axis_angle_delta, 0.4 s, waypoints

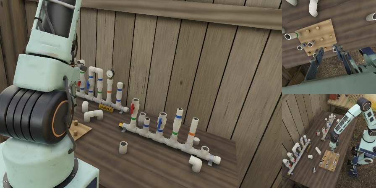R 360 272 169, -1 -2 -100, -1 -100 2, 48. Base. Camera -177 -302 564, 85 36 -37, 43 -89 12

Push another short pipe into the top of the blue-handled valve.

position: -4.8 9.5 -3.5; rotation: 0.19 0.12 0.98 1.2
